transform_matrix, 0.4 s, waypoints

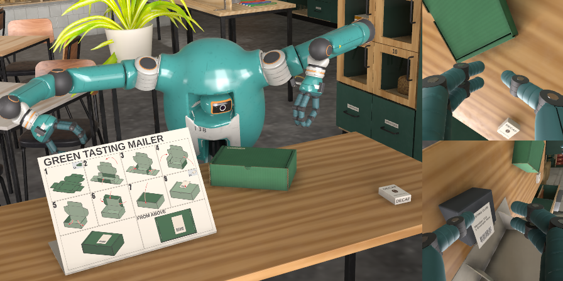R 540 -394 952, -2 81 -58, -2 58 81, 46, tips 0 -32 145, 12 31 147, -12 31 147. L 404 311 963, 24 -23 -94, -69 64 -33, 21, tips 0 20 145, 12 -18 147, -12 -18 147. Base. Camera 2333 139 1608, -94 -6 -34, -5 100 -5
right matrix: -1.000 -0.018 -0.018 0.540 -0.026 0.584 0.811 -0.394 -0.004 0.812 -0.584 0.952; gripper: 0.046; thumb: 0.000 -0.032 0.145; index: 0.012 0.031 0.147; middle: -0.012 0.031 0.147
left matrix: -0.683 -0.692 0.235 0.404 -0.730 0.642 -0.234 0.311 0.011 -0.332 -0.943 0.963; gripper: 0.021; thumb: 0.000 0.020 0.145; index: 0.012 -0.018 0.147; middle: -0.012 -0.018 0.147
base: 0.000 0.000 0.000

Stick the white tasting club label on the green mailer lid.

right matrix: -1.000 -0.019 -0.018 0.540 -0.025 0.583 0.812 -0.394 -0.005 0.812 -0.583 0.952
left matrix: -0.683 -0.692 0.234 0.404 -0.730 0.642 -0.233 0.311 0.011 -0.330 -0.944 0.963; middle: -0.012 -0.019 0.147
base: 0.017 -0.066 0.119
